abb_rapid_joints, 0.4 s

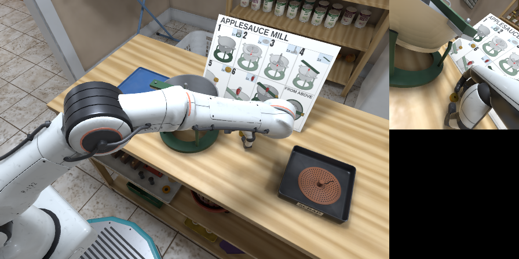R joints 32 52 66 26 69 -116, 728 -253 -3, 2 3 -100, 75 67 3, 19, tips 24 38 154, 24 96 156, 9 62 105, -14 57 94, -30 56 85. Torso joints 463. Base. Camera 212 -464 729, 46 40 -79, 62 -79 -3
MoveAbsJ [32.2,52.5,66.3,26.2,68.9,-116.4], vmax, fine, tool0;
g_MoveTo 19.3;
Set_thumb [24.2,38.0,154.0];
Set_index [24.1,95.6,156.0];
Set_middle [8.9,61.6,105.2];
Set_ring [-14.0,57.3,93.8];
Set_little [-30.4,55.5,84.6];
Set_torso [462.5];
Set_base [0.0,0.0,0.0];

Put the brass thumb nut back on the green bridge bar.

MoveAbsJ [32.2,52.4,66.3,26.1,69.0,-116.4], vmax, fine, tool0;
g_MoveTo 10.8;
Set_thumb [24.1,45.5,154.4];
Set_index [24.6,87.7,156.1];
Set_middle [8.8,61.7,105.2];
Set_ring [-14.0,57.3,94.5];
Set_little [-30.0,55.4,85.4];
Set_base [-0.1,0.1,0.0];
